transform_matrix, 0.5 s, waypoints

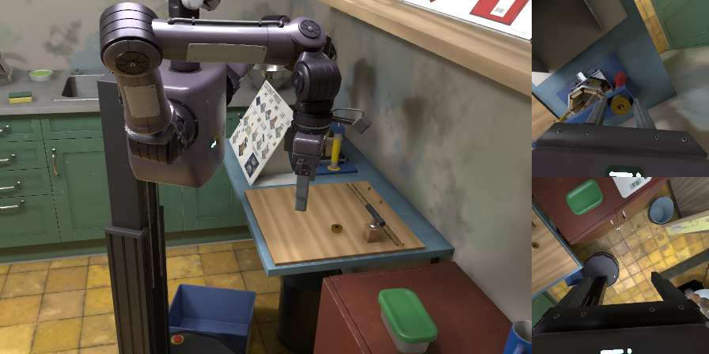R 406 -312 400, 0 0 -100, 0 -100 0, 110. L 319 794 202, 1 0 -100, 20 98 0, 45. Base. Camera 487 -1134 842, -17 87 -46, 98 21 5
right matrix: 1.000 0.000 -0.002 0.406 0.000 -1.000 0.000 -0.312 -0.002 0.000 -1.000 0.400; gripper: 0.110
left matrix: -0.980 0.200 0.006 0.319 0.200 0.980 -0.001 0.794 -0.007 0.000 -1.000 0.202; gripper: 0.045
base: 0.000 0.000 0.000

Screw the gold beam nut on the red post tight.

right matrix: 1.000 0.000 -0.002 0.405 0.000 -1.000 0.001 -0.312 -0.002 -0.001 -1.000 0.400
left matrix: -0.976 0.218 0.003 0.319 0.218 0.976 -0.001 0.794 -0.003 0.000 -1.000 0.203; gripper: 0.021
